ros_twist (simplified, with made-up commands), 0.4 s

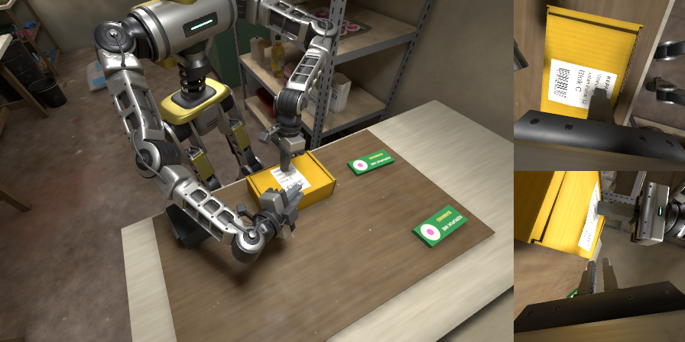R 540 -115 139, -8 97 -25, -47 18 87, 13. L 442 -45 104, 8 -21 -98, -92 36 -16, 0. Base. Camera 728 -429 662, -47 44 -77, 74 67 -7

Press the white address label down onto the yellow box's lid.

right_twist: {linear: {x: 0.024, y: -0.108, z: 0.109}, angular: {x: 0.00, y: 0.00, z: 0.00}}
right_gripper: {position: 0.013}
left_twist: {linear: {x: 0.048, y: -0.019, z: 0.031}, angular: {x: 0.00, y: 0.00, z: 0.02}}
left_gripper: {position: 0.000}
cmd_vel: {linear: {x: 0.000, y: 0.000}, angular: {z: 0.000}}
